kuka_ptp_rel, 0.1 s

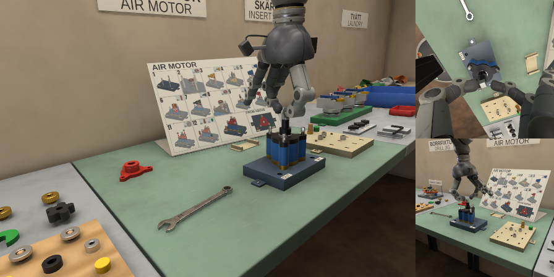R joints 13 35 10 128 -29 17 38, 483 -33 137, 6 -2 -100, 91 -40 6, 22, tips 0 -24 158, 30 120 161, 0 22 160, -30 122 160. Torso joints 937. Base. Camera 160 424 250, 76 -58 -28, -62 -78 -7

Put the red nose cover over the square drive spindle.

PTP_REL {A1 -2.03, A2 0.62, A3 0.27, A4 -1.83, A5 0.50, A6 1.59, A7 0.74}
GRIP(28.3)
SET_thumb({thumb_x 0.0, thumb_y -1.3, thumb_z -0.2})
SET_middle({middle_x 0.0, middle_y 1.1, middle_z -0.2})
SET_ring({ring_x 0.0, ring_y 1.0, ring_z -1.0})
